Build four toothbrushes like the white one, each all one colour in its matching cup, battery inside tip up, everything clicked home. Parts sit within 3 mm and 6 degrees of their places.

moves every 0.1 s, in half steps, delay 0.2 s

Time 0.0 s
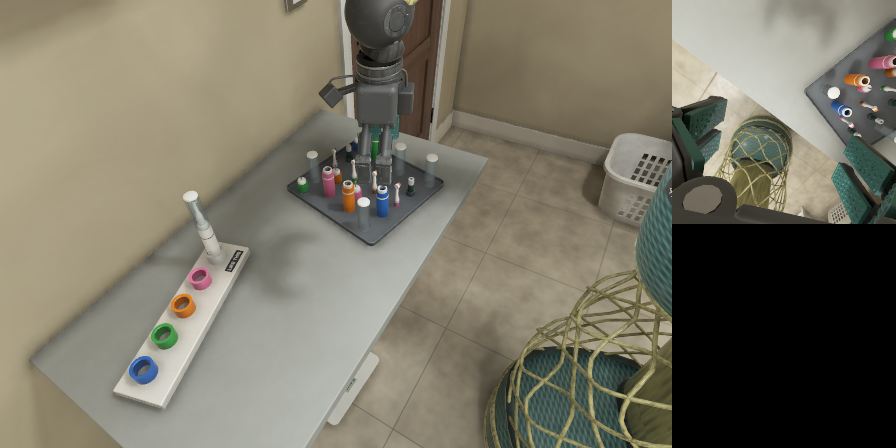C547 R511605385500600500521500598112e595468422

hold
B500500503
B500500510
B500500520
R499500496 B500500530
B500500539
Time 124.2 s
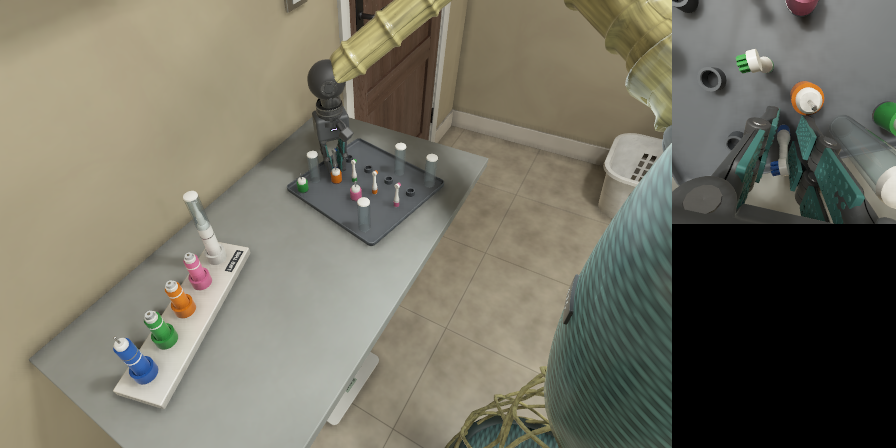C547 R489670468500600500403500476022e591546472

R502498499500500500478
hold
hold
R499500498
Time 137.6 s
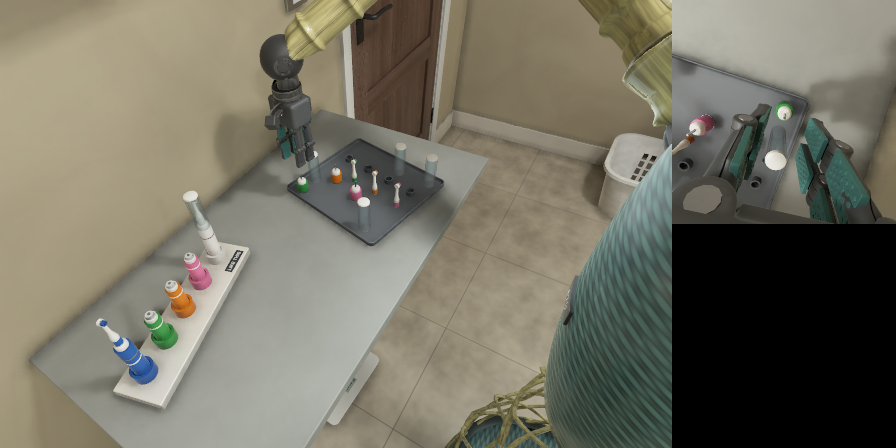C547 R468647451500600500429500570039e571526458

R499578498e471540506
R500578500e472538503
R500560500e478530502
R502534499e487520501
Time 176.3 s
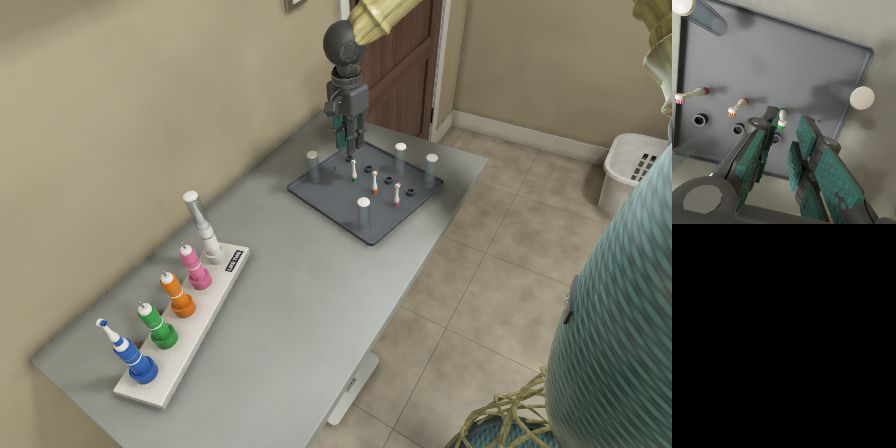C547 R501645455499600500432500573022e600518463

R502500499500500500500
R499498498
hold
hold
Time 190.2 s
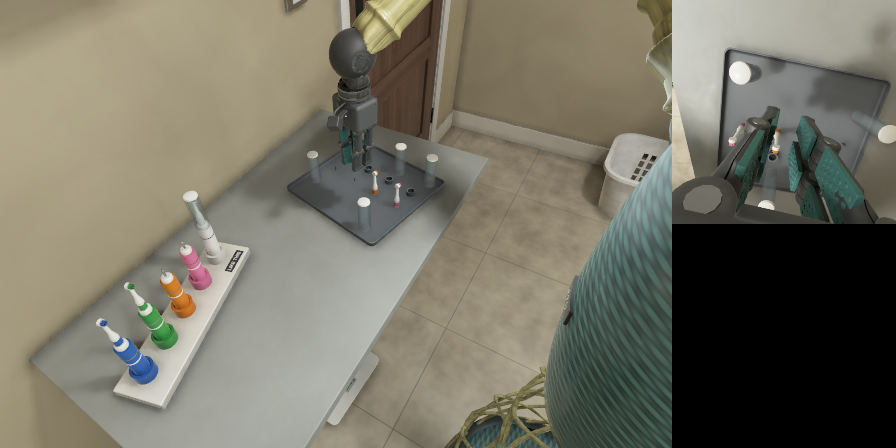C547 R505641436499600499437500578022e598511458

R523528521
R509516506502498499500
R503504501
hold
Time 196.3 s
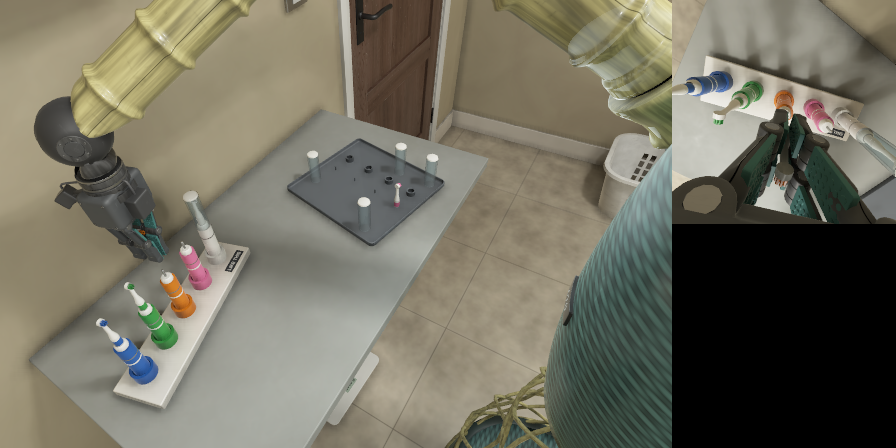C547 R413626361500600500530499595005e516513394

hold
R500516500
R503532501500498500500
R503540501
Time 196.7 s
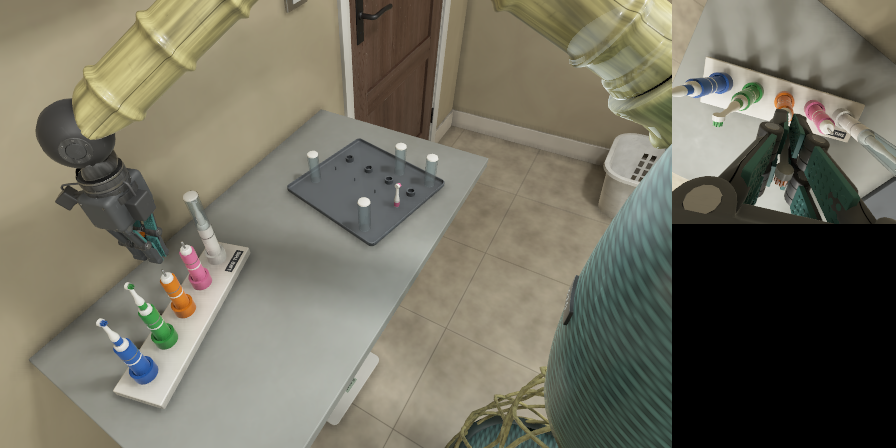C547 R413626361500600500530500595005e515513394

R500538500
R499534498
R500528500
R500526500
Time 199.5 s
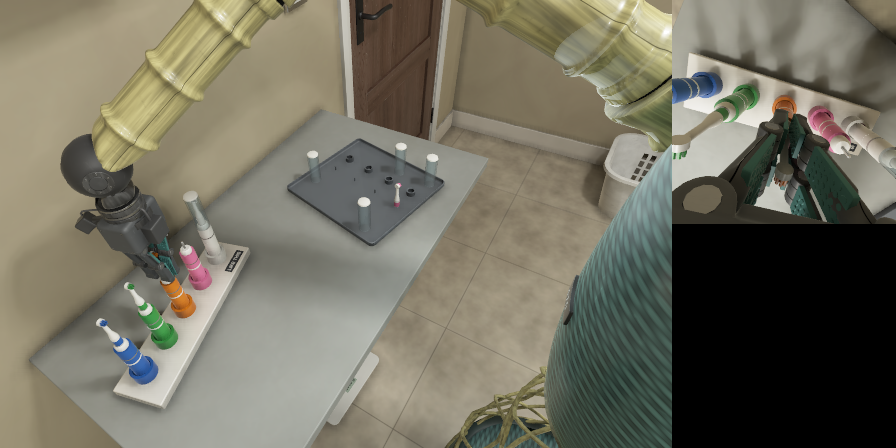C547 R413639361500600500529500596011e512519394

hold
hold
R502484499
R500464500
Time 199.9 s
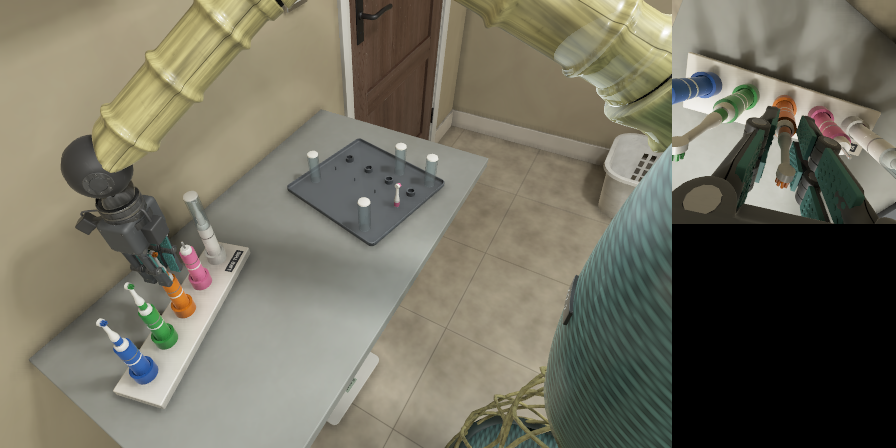C547 R413640361500600500529500596022e512519394

R500438500
R503418501e525464506
R509422504500498500500
R521440511500494500500
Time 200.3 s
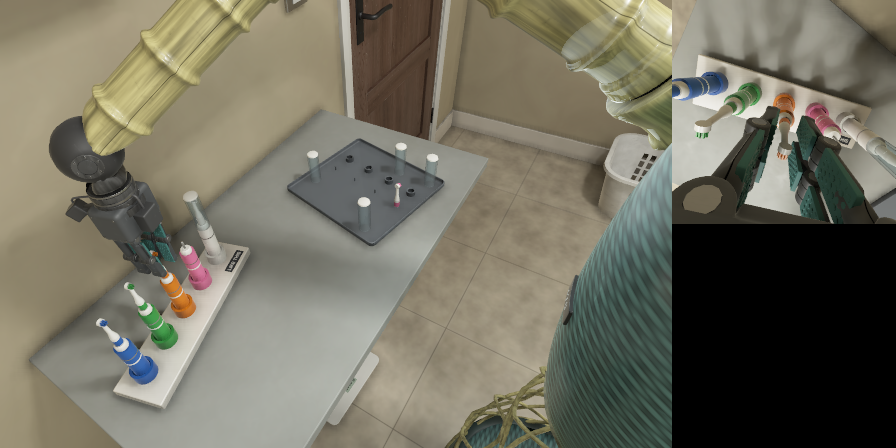C547 R413630362500600500529500596022e514515393

R546468528499488498500
R571490543499480498500
R588508554500476500500e559472569
R594516557500474500500e564478573
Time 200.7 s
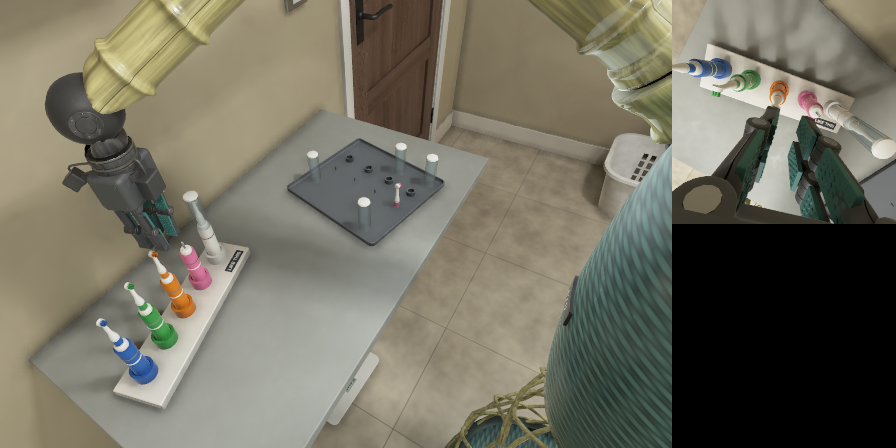C547 R420620366500600500523500597022e521507398

R594522557499474498500e564482569
R593522555499476498500e564486566
R593520555501476497500e566488565
R594520557502474499500e568492564
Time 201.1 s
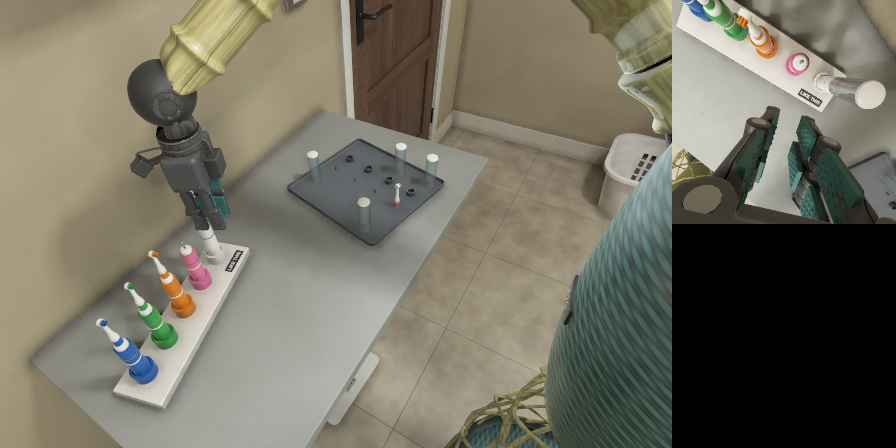C547 R440623378499600500504500600022e535501412

R594520557502474499500
R594520557499474498500
R594520557499474498500
R594522557499474498500e576506559
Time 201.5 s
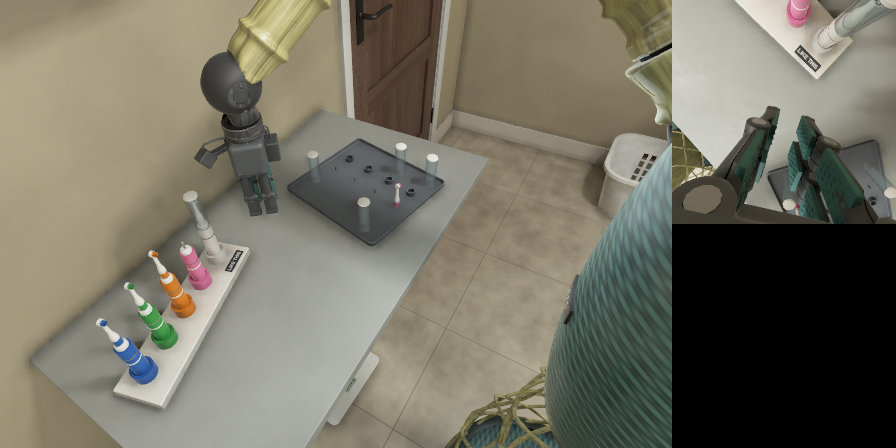C547 R460628390499600500485500599022e550499426

R593520555502476499500e578508558
R593520555502476499500e581510556
R594520557502474499500e586512552
R594520557501474497500e587516550
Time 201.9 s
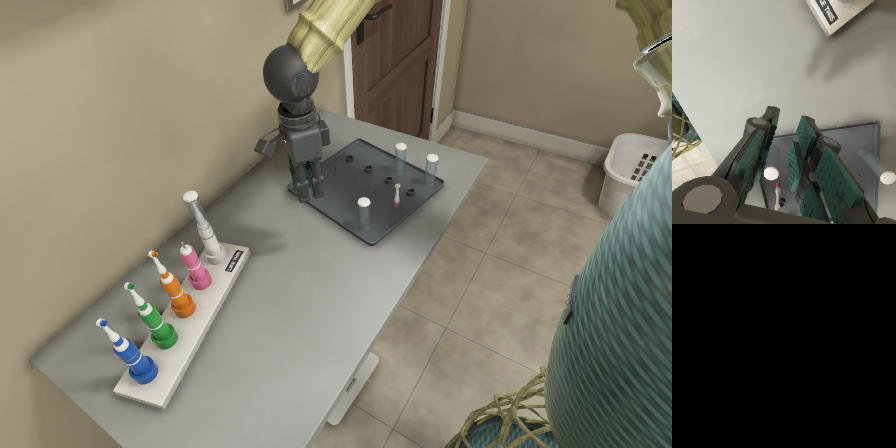C547 R481632403499600500467500594022e567500439

R594520557501476497500e591518548
R591520556500476500500e596522544
R593522555500474500500e599526542
R591524556502474499500e599530538
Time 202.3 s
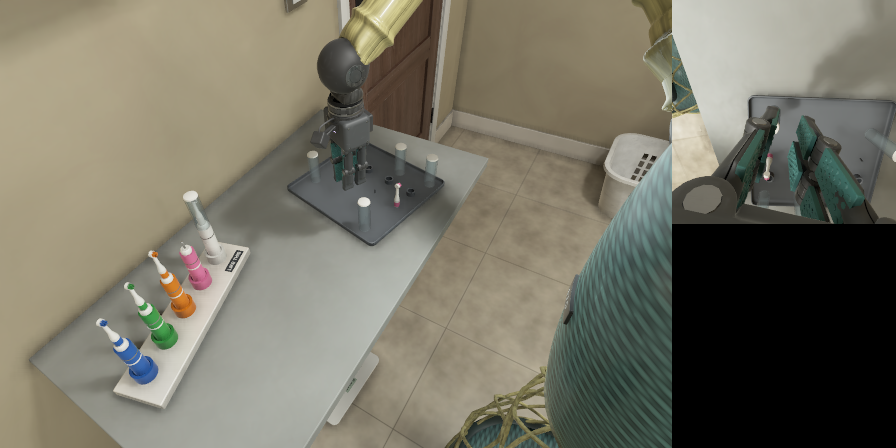C547 R501636416500600500449500586022e587503450

R585528553502478499500e591532533
R575532545501480497500e578532527
R552530531501486497500e547526518
R525528518502492499500e516516511
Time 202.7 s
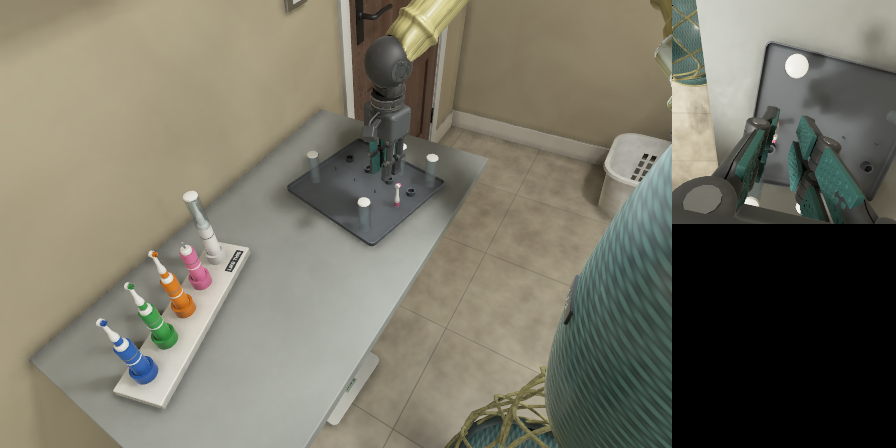C547 R520642427499600499435500576022e609510459

R507516507e498506504
R503506501e497500499
Re499498498
hold
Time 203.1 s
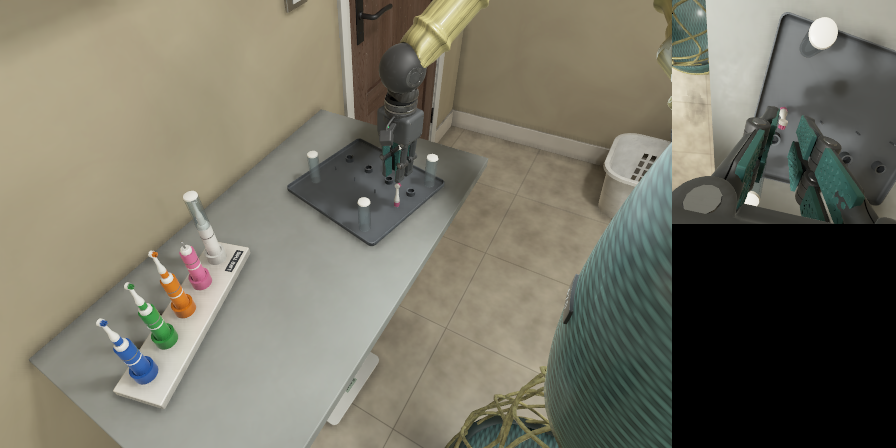C547 R526647431500600500430500572022e615514462

R497500499
R500510500
R503524498
R503546498e473518510
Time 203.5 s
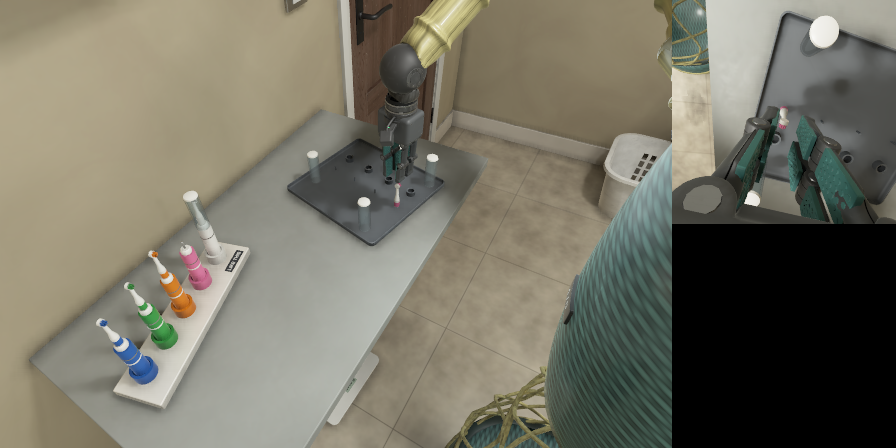C547 R526647431500600500430500572022e615514462

R500564500e461526513
R498572501e454530512
R500570500e455534511
R502556499e462526507
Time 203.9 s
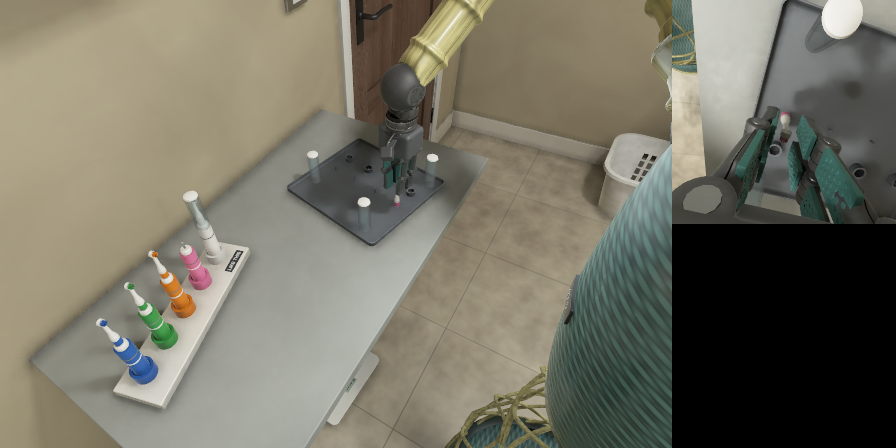C547 R526658431500600500430500572022e610517463

R502540499e473520505
R499520498e486512504
R499508498e494506501
Re500500500
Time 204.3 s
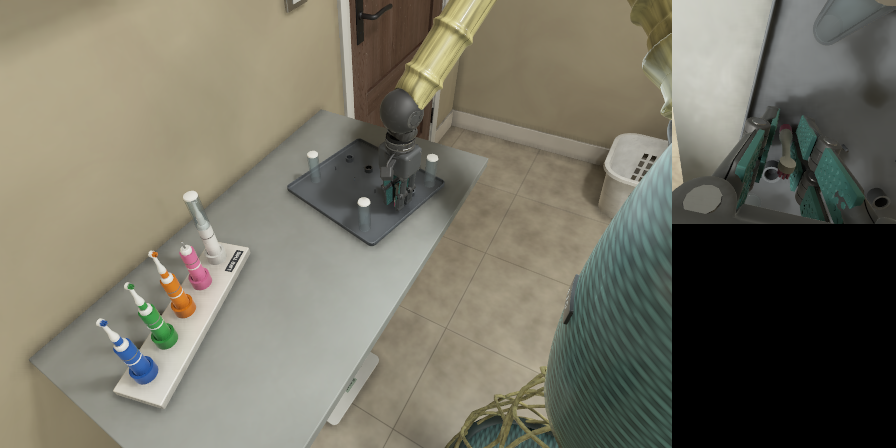C547 R527670431500600500430500572022e601523465

hold
hold
R500500500502500499478
hold
hold
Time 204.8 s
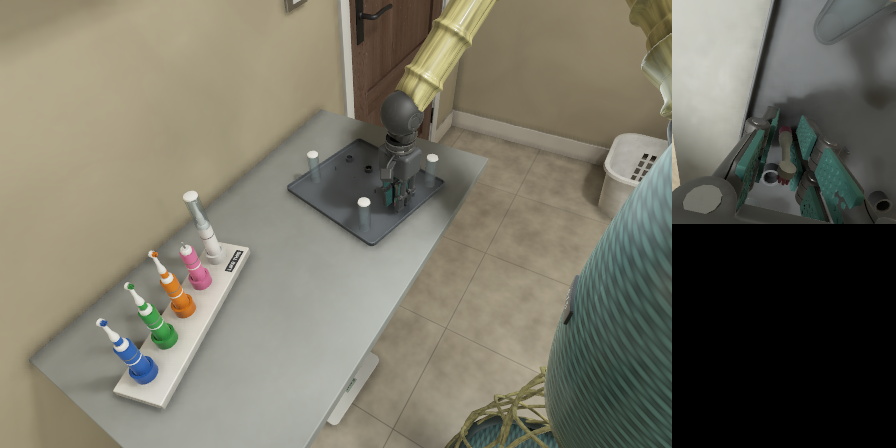C547 R526670431500600500430500572022e601524466

hold
hold
hold
R499484498
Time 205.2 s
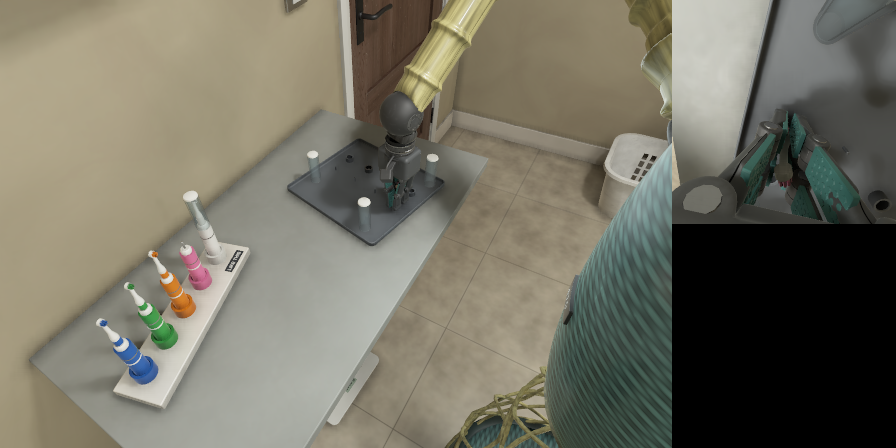C547 R526670431500600500430500572006e600523465

R499466498e527486498
R495440496500502500500e538476493
R485420491500506500500e534464486
R461416479499512498500
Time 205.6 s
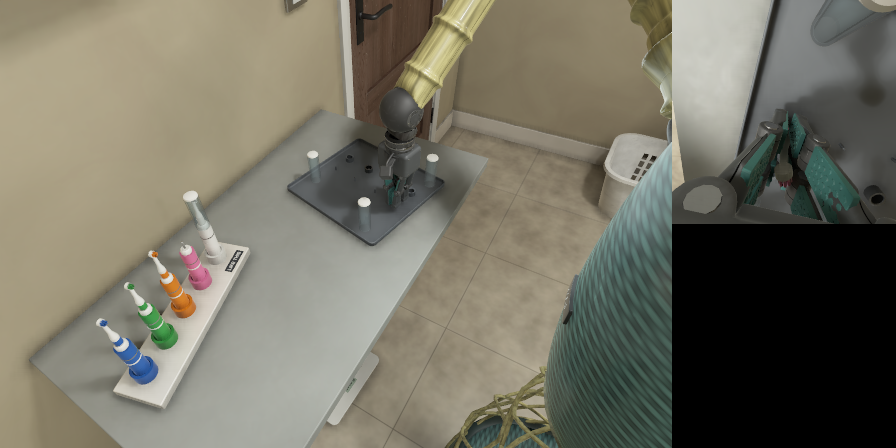C547 R526667431500600501430500572005e602522465

R438424468499516498500
R418438462500522500500
R411448459500524500500e428468467
R409458455500526500500e423476467
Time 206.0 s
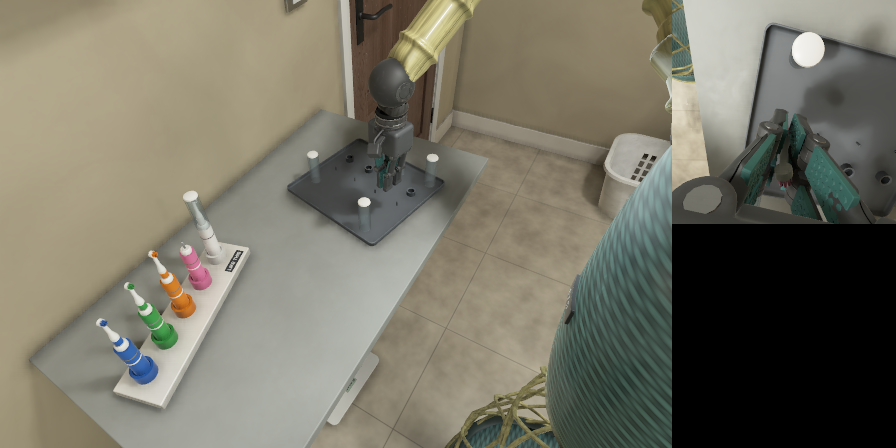C547 R519650427500600500436500577005e603513460

R409464455498528501500e420478462
R405466453498528501500e418478459
R402464452499526503500e419482456
R405466453501526502500e420484455
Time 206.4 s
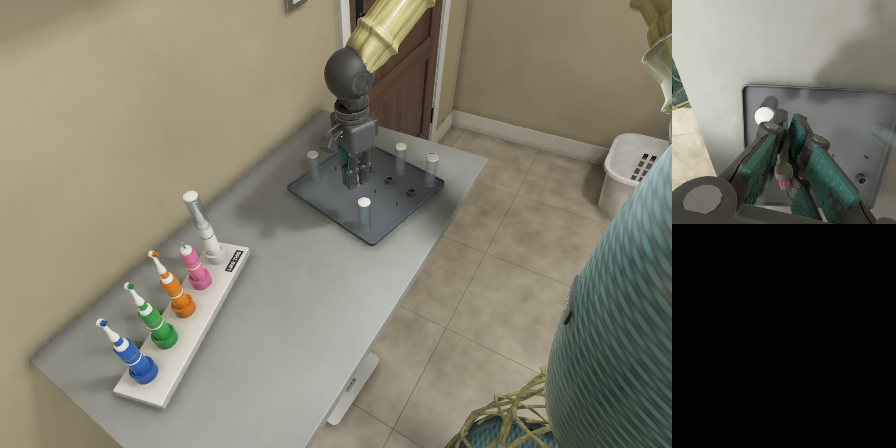C547 R499641418501600500453500588005e586507452

R406466455500526500500e425488455
R405466453498528501500e427490451
R405468453499528503500e431492449
R406466455501526502500e431492446
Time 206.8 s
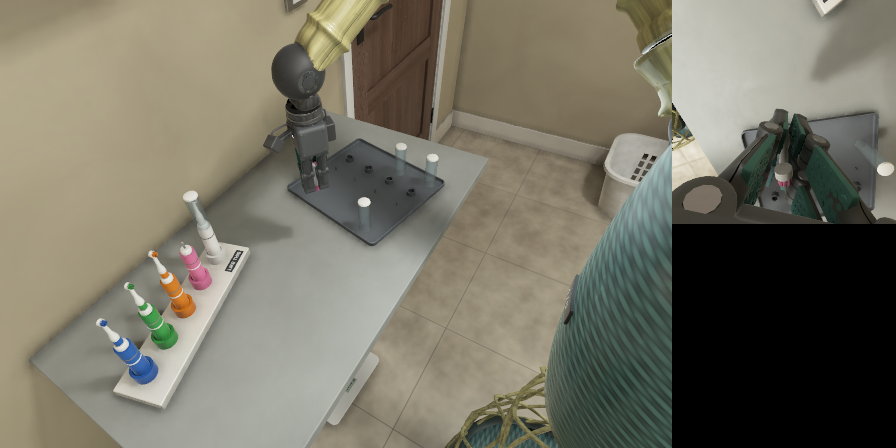C547 R478633407501600500471500596005e568503442

R406466455500526500500e431496446
R406466455500528500500e433498445
R405466453501528502500e435500444
R405466453501526502500
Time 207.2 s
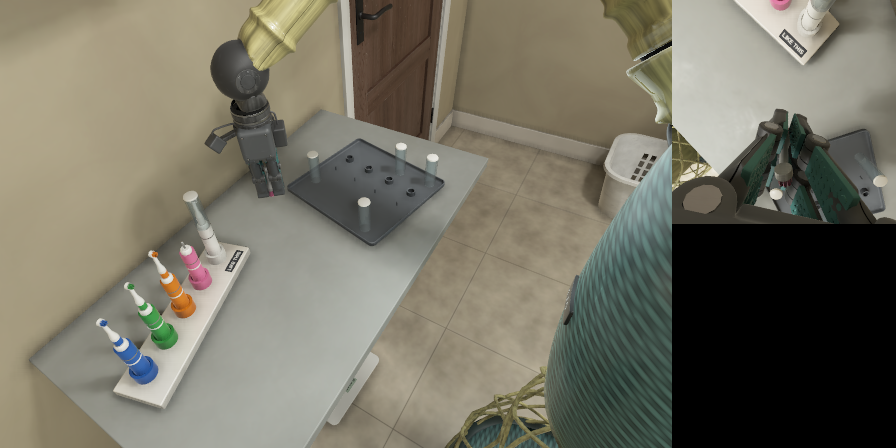C547 R458626397501600500491500600005e553502431

R405468453499526503500
R403478454499528503500
R404490456501528502500e430526440
R419514461500522500500
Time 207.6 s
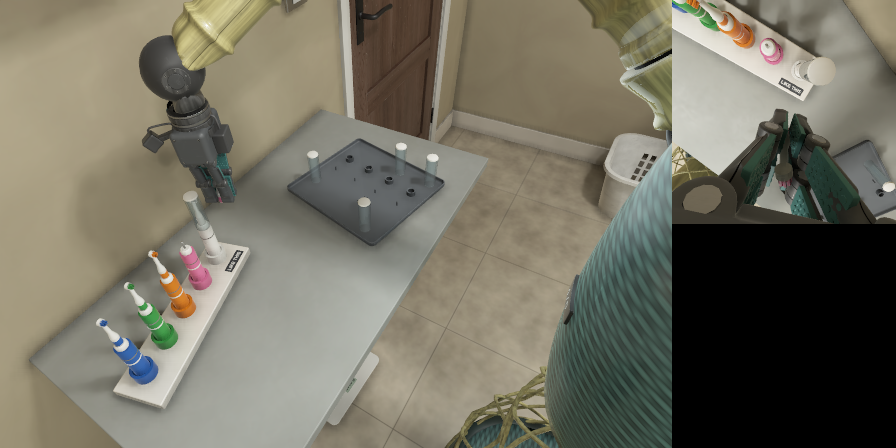C547 R437619387501600500511500599005e538502418

R436534469500518500500
R463542483
R487534494499504503500
R500518500
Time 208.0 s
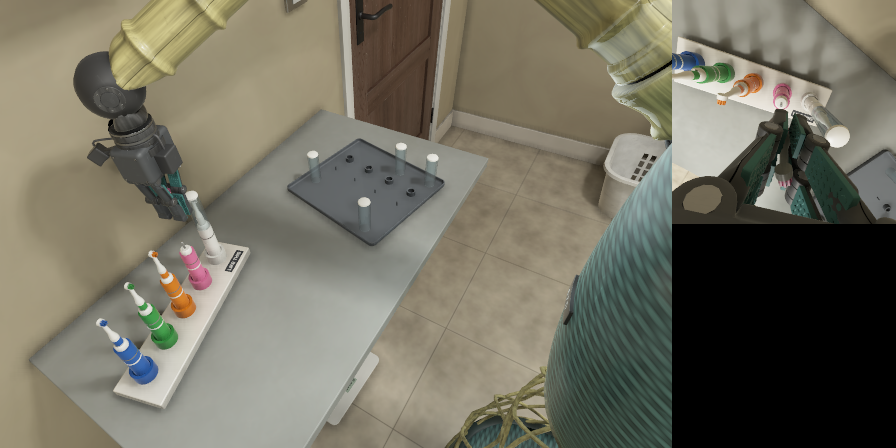C547 R419621378501600500529500596005e524509406

R501506502501500502500
hold
hold
R502502499500506500500
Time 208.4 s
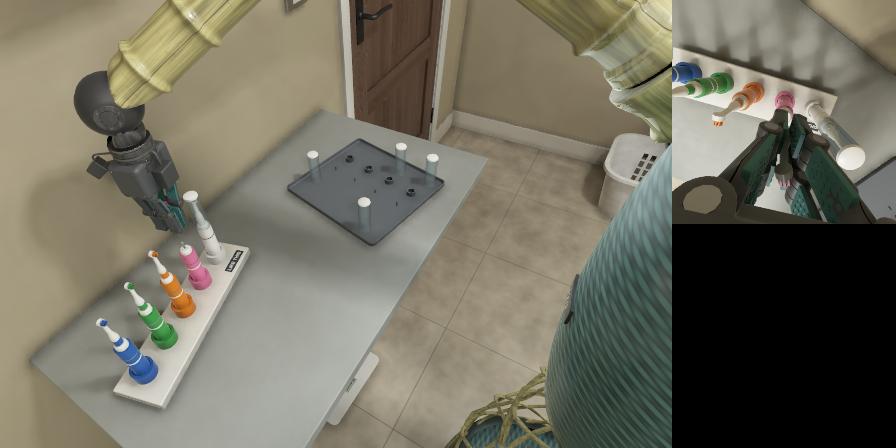C547 R418626378500600500530500595005e521512405

R503502501500512500500
R503502501500518500500
R502504499500522500500
R501506497500526500500e497500492
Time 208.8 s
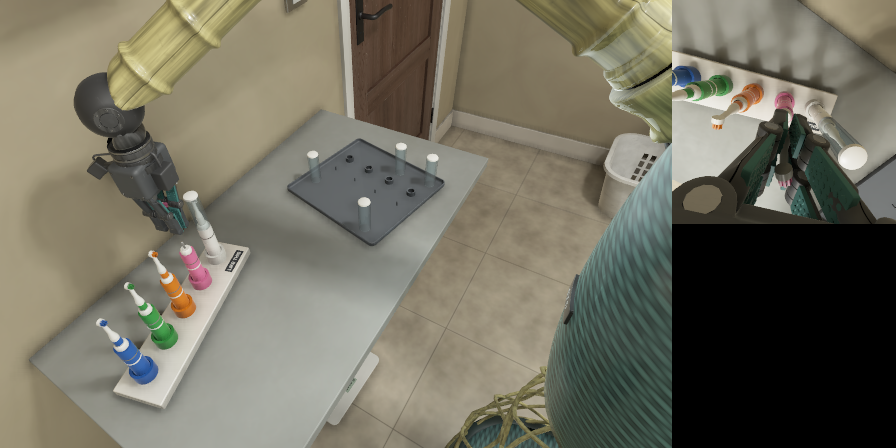C547 R418626378500600500534500594005e521511404

R499506498500526500500
R500508500500526500500
R500510500500526500500
R502514499500522500500
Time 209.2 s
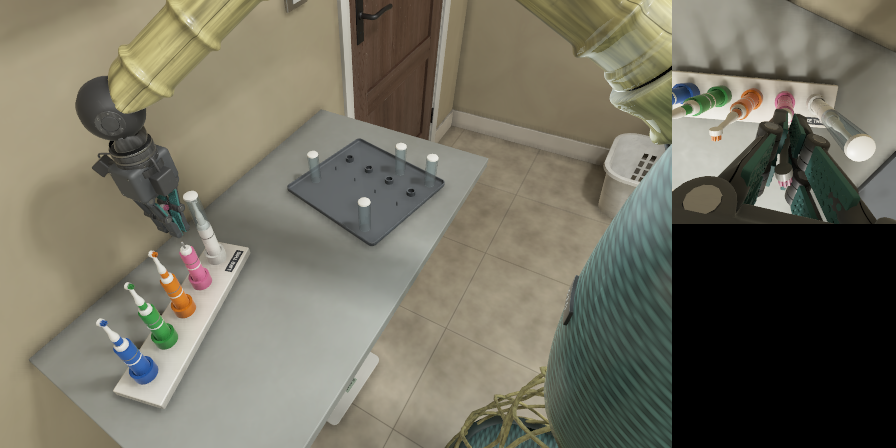C547 R418628377500600500551500586005e521511402

R502518499500518500500
R500526500500512500500
R500530500
R500530500
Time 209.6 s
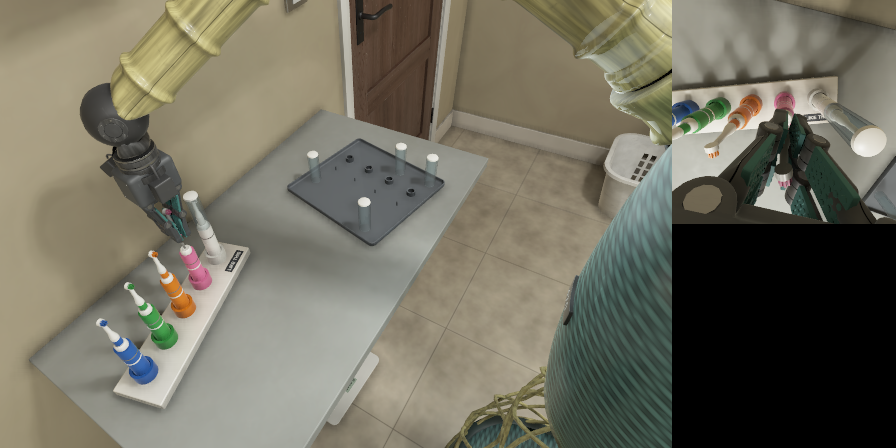C547 R418631378500600500565500576005e520511400

R502528499
R502526499
R500528500
R500530500e491518505
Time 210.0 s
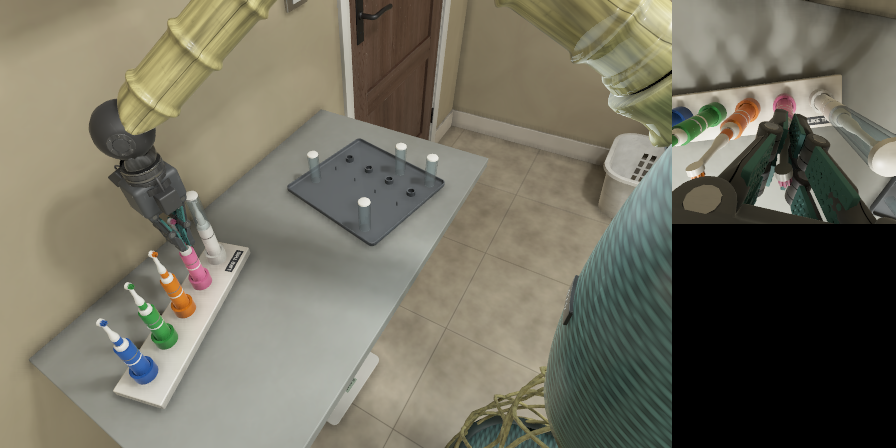C547 R418637378500600500566500575005e518513399

R502534499
R502532499
R500526500
hold
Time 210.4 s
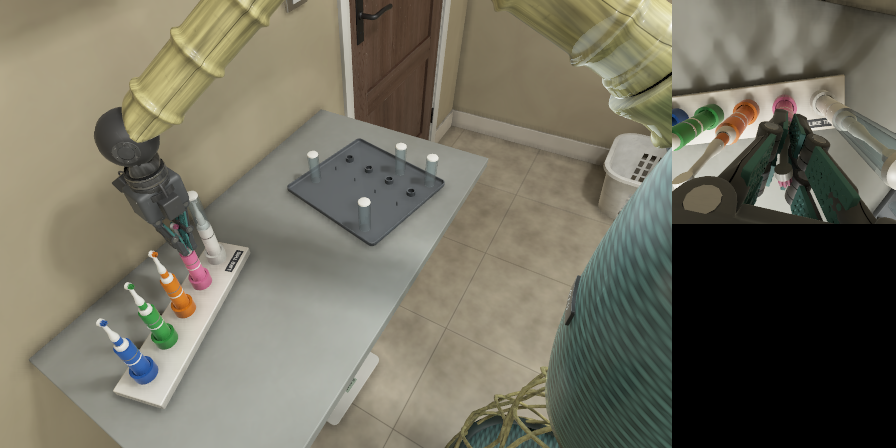C547 R418639378500600500566500575005e516515399

hold
R502512499
R502500499
R502494499
R502488499
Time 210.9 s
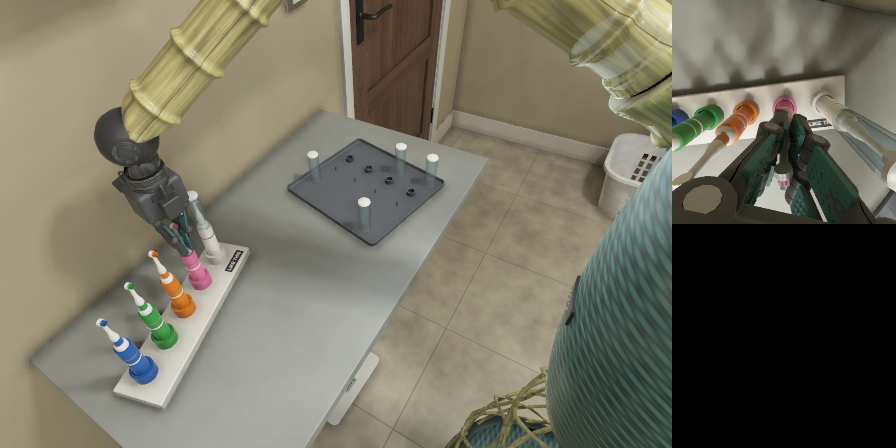C547 R418639378500600500566500575005e517515399

hold
hold
hold
R500506500
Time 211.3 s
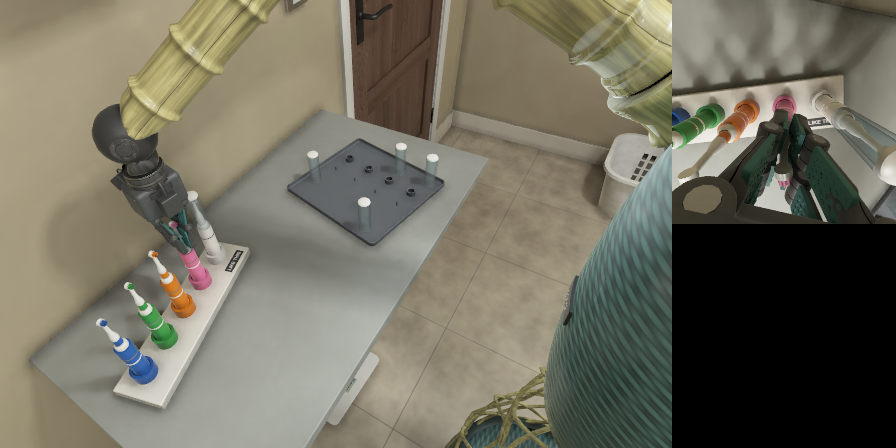C547 R418638378500600500566500575005e517514399

R500510500
R500508500
hold
hold
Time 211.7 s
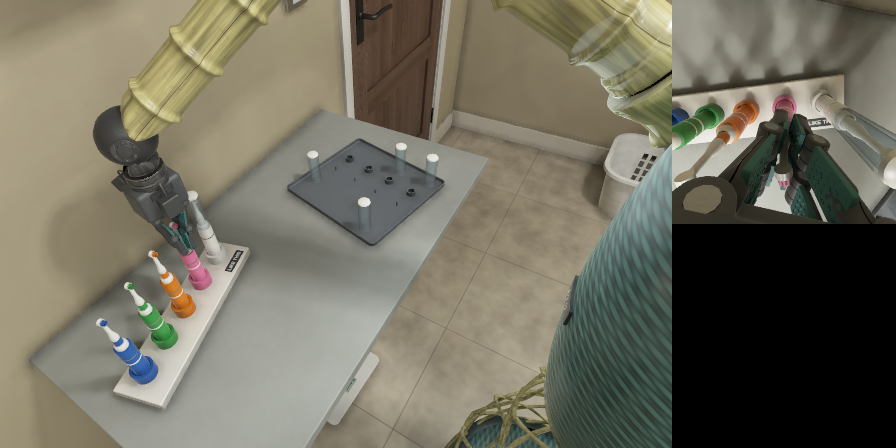C547 R418639378500600500566500575005e517515399

R502502499500500500516
hold
hold
hold
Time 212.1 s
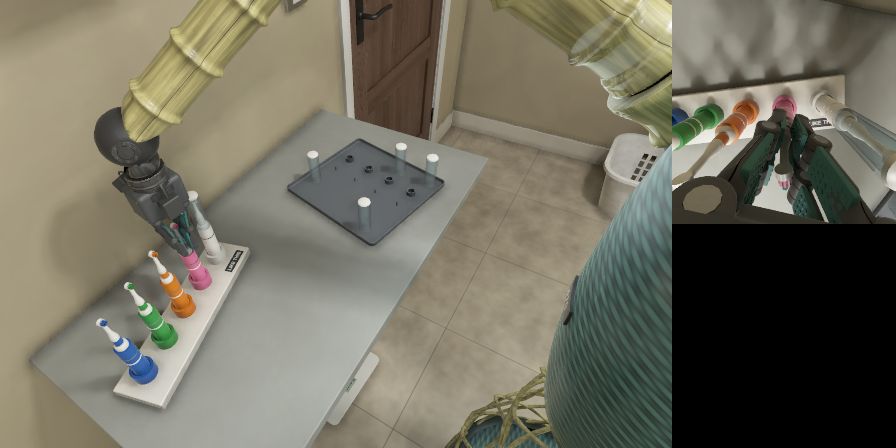C547 R418640378500600500566500575018e517515399

hold
hold
R499486498
R499468498
R500440500e518474503
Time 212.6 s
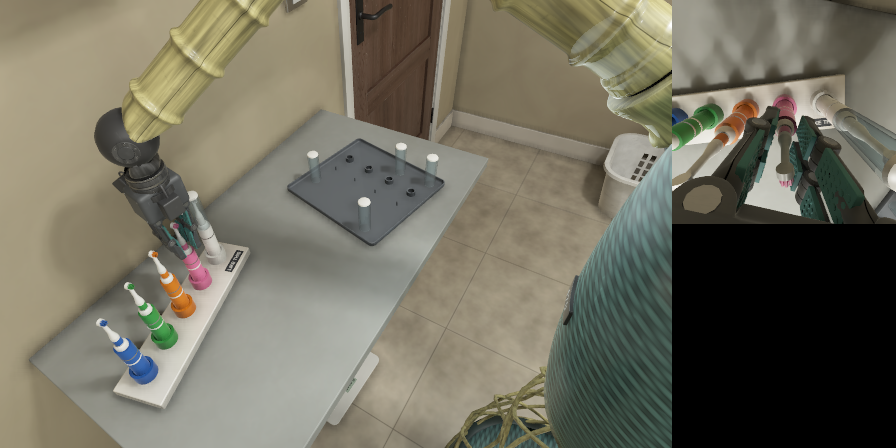C547 R418639378500600500566500575022e517515399

R502422499e526464505
R503418501e527462502
R507428503e528466504
R528454511500496500500
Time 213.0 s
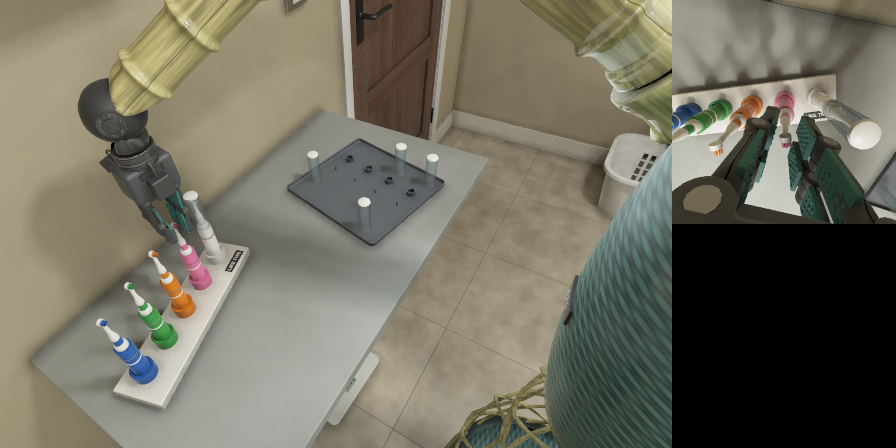C547 R418626377500600500566500575022e520509399

R550478521500492500500
R573500530500490500500
R588516535499488498519
R594528538499488498500e558476551
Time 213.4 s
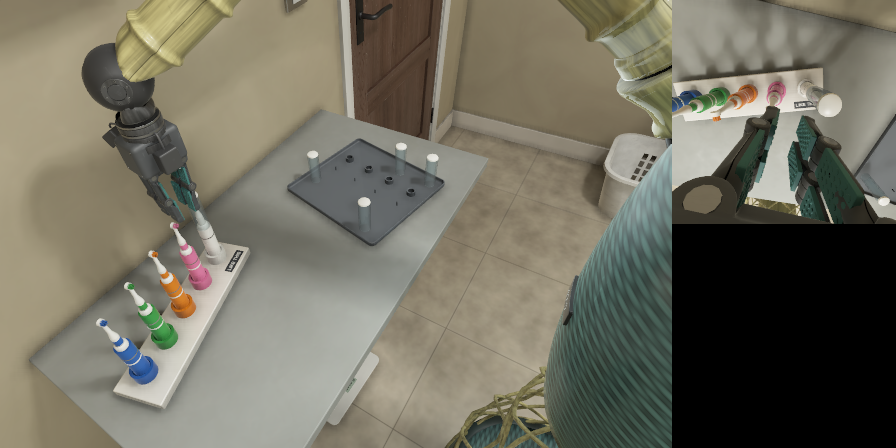C547 R425617381499600500563500577022e528502402

R594530538499488498500e558480551
R594528538500488500500e557482547
R594528538502488499500e557484542
R594528538502486499500
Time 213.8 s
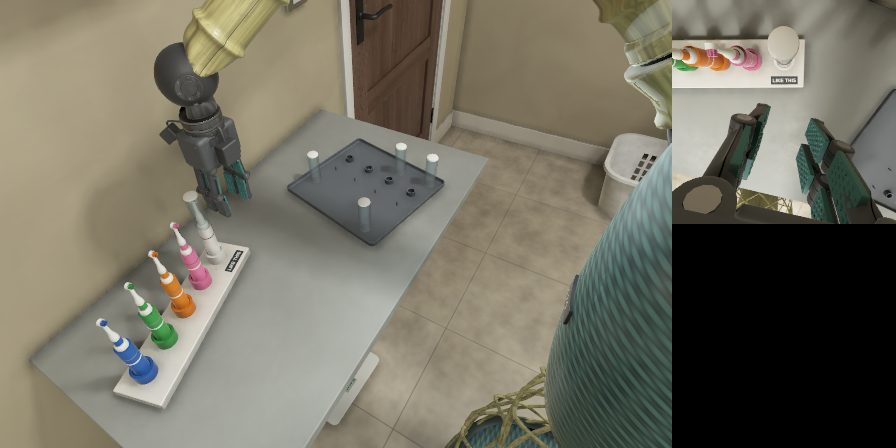C547 R446623389499600500556501583041e540496412

R594530538499486498500
R594530538499488498500
R594528538501488497500e555494539
R593528537502486499500
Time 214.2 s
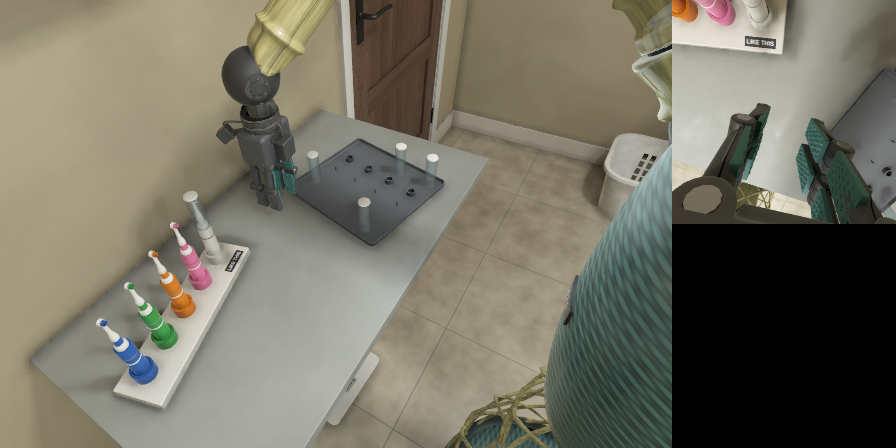C547 R466630398499600500547501588041e553492421

R591528538500486500500
R594530538499488498500
R591532538501488497500e553502533
R582538534502488499500e544506529
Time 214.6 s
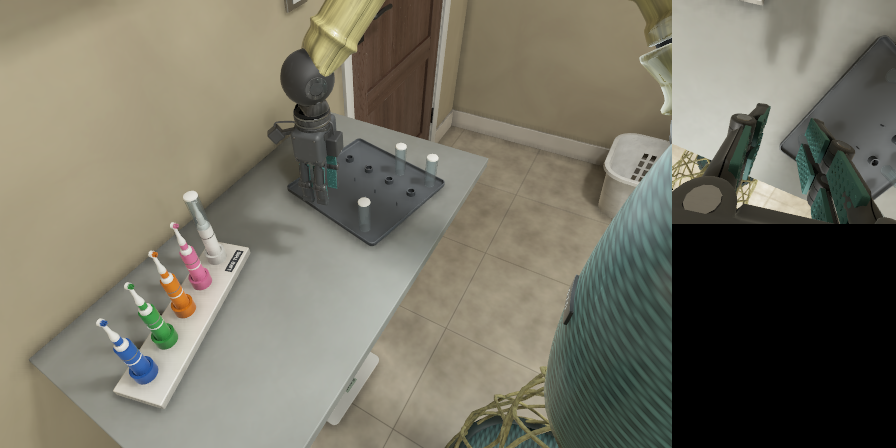C547 R486636406499600500538501592041e566491429

R570538530502490499500e531506523
R549534519
R526528508499498498500
R508516502500498500500
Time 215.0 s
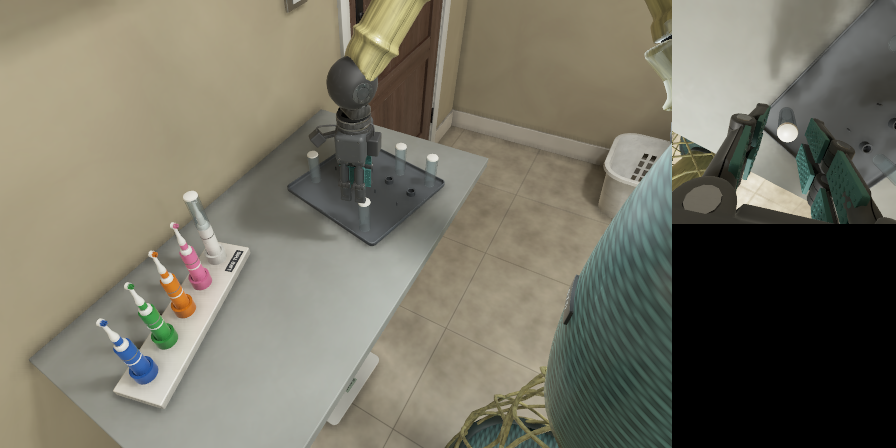C547 R504644414500600500531500595041e576492436

R501506502
hold
hold
R501516497
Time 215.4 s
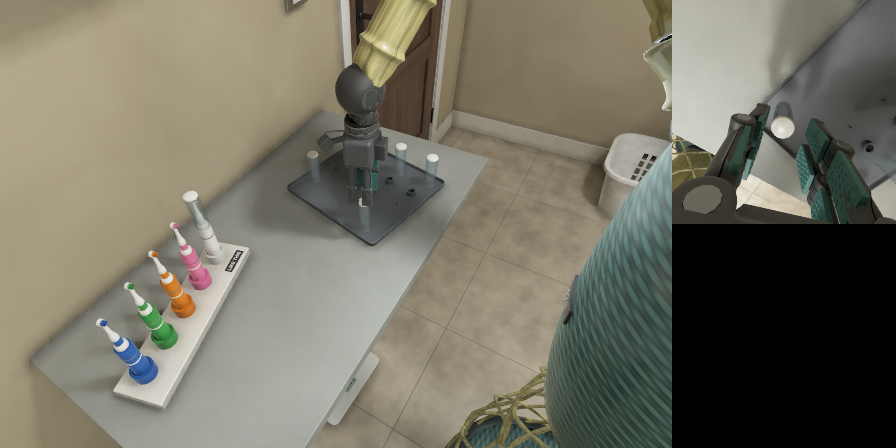C547 R505647414500600500530500595041e575493436

R502534496
R501550497
R499554498e454524498
R500538500
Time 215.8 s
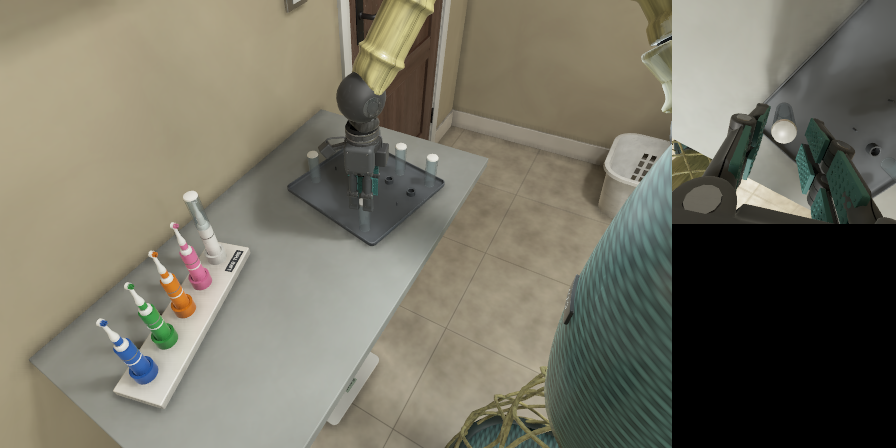C547 R506652414500600500530500595041e572494436

R502518499
R502504499
hold
hold
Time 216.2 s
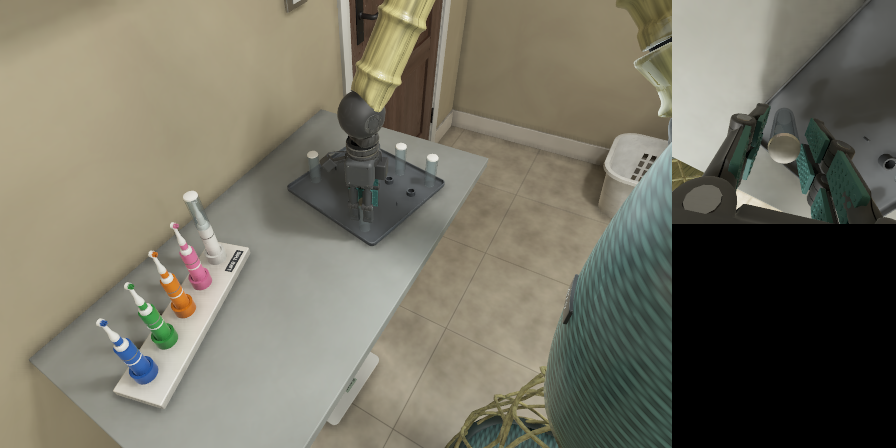C547 R506659414500600500530500595041e565497435

R500500500500500500460
hold
R499498498
hold
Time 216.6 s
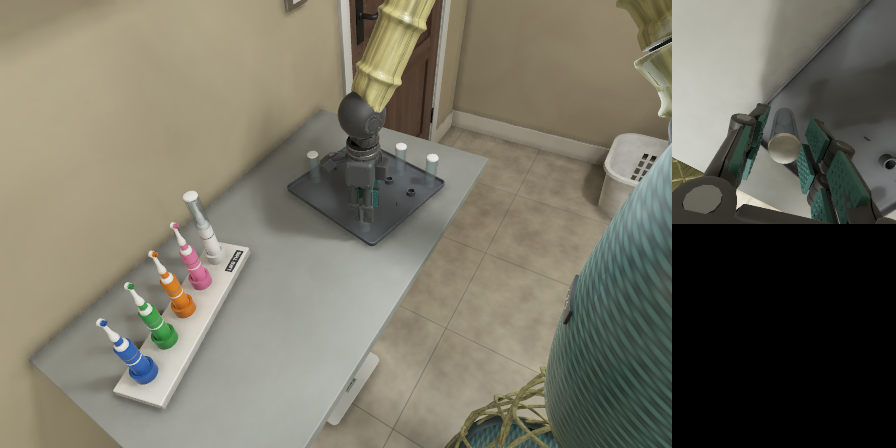C547 R506659414500600500530500595038e565497435

hold
hold
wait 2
R500484500
R498466497
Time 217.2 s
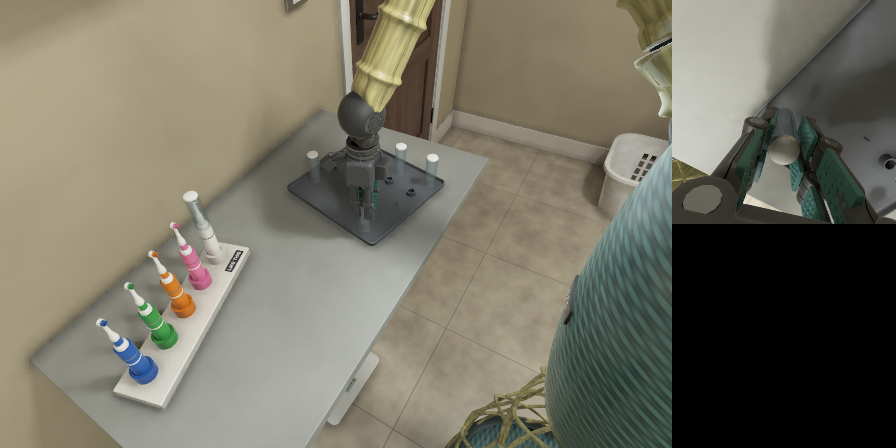C547 R506659414500600500530500595024e565497435

R484442486e534478498
R469426472e531474493
R447426455e507478481
R432436443e482484471
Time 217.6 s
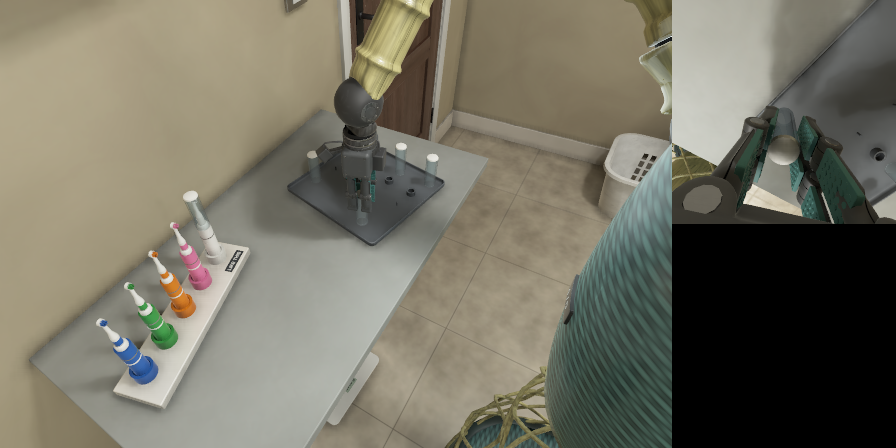C547 R503650412500600500530500595024e569494435

R423448437e463492467
R420456434500500500500e455496465
R417462431e448500462
R417466431e447502460
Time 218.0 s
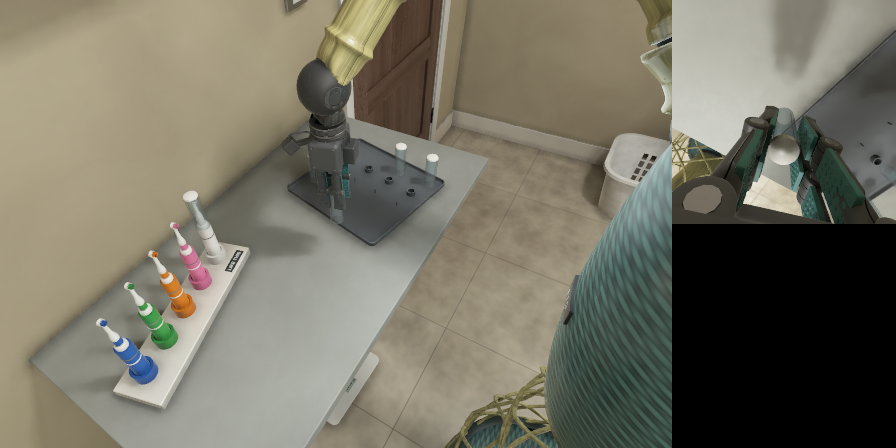C547 R489636400500600500530500595024e567490429

R417464431e447502460
R417464431e449504459
R417464431e448506457
R417464431e449508456
